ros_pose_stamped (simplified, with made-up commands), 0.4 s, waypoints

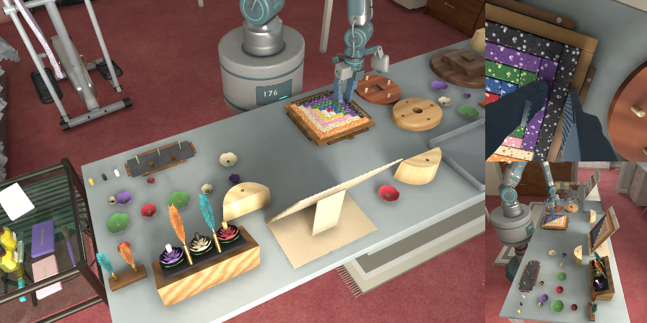R 304 216 29, 0 1 -100, -15 99 1, 25. Base. Camera 1261 -415 860, -67 15 -73, 27 96 -5
pose: {position: {x: 0.3042, y: 0.2157, z: 0.0292}, orientation: {x: -0.074, y: 0.997, z: 0.005, w: 0.001}}
gripper: {position: 0.0254}
base: {forward: 0.0000, left: 0.0000, turn_left: 0.000}

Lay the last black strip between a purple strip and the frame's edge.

pose: {position: {x: 0.3039, y: 0.2166, z: 0.0569}, orientation: {x: -0.075, y: 0.997, z: 0.003, w: 0.002}}
gripper: {position: 0.0654}
base: {forward: 0.0001, left: 0.0000, turn_left: 0.000}
